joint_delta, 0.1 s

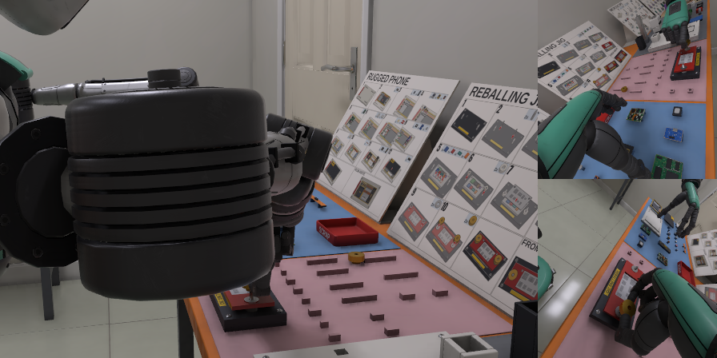R joints 121 52 -102 121 112 -49 -28, 438 -29 42, 0 3 -100, 1 100 3, 10, tips 18 30 106, 18 64 108, 7 45 63, -10 43 56, -22 42 51. L joints 114 97 -92 111 132 -60 -44, 478 321 89, 0 -30 -96, -63 75 -23, 96, tips 15 12 123, 21 -106 124, 4 -106 125, -13 -107 122, -28 -104 102. Torso joints 100. Base. Camera 276 -734 335, 24 95 -21, 97 -25 0

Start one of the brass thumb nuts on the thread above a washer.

R494504500501498506495490t500505497i501492497m500500501r500499500l500500500 B500500500
